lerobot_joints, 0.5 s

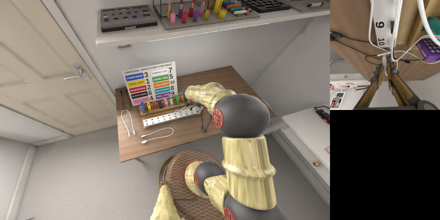R joints -6 -19 73 84 -56 50 120, 520 -121 95, 18 -62 -77, 96 29 -1, 11. Torso joints 128. Base. Camera 44 192 824, 51 0 -86, 1 -100 0
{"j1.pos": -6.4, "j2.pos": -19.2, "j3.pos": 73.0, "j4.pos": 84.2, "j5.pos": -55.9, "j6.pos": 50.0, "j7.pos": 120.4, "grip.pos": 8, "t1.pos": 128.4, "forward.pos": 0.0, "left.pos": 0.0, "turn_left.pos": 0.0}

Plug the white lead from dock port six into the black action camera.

{"j1.pos": -6.6, "j2.pos": -16.5, "j3.pos": 76.2, "j4.pos": 82.2, "j5.pos": -58.1, "j6.pos": 48.0, "j7.pos": 124.7, "grip.pos": 0, "t1.pos": 128.5, "forward.pos": 0.0, "left.pos": 0.0, "turn_left.pos": 0.0}
